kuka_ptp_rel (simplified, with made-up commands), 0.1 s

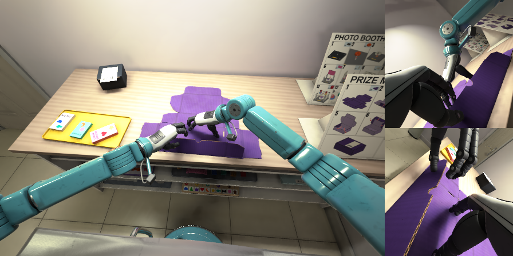R joints 51 15 -54 76 59 -58 -37, 530 -10 13, 10 0 -99, 26 97 3, 96, tips 15 -14 122, 21 106 124, 3 111 124. L joints 22 44 -52 117 -4 -21 43, 456 74 65, 44 -38 -81, -62 53 -58, 33, tips 16 -22 125, 21 -69 125, 4 -69 126. Torso joints 279. Base. Head 5 54. Camera 149 6 564, 58 5 -81, 8 -100 0

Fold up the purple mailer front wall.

R: PTP_REL {A1 0.05, A2 0.01, A3 0.01, A4 0.09, A5 -0.02, A6 -0.07, A7 0.08}
R: GRIP(92.0)
R: SET_middle({middle_x 0.1, middle_y -1.1, middle_z 0.1})
L: PTP_REL {A1 0.91, A2 0.07, A3 -0.55, A4 -0.44, A5 1.18, A6 0.04, A7 -0.52}
L: GRIP(12.9)
L: SET_thumb({thumb_x 0.1, thumb_y -1.5, thumb_z -0.3})
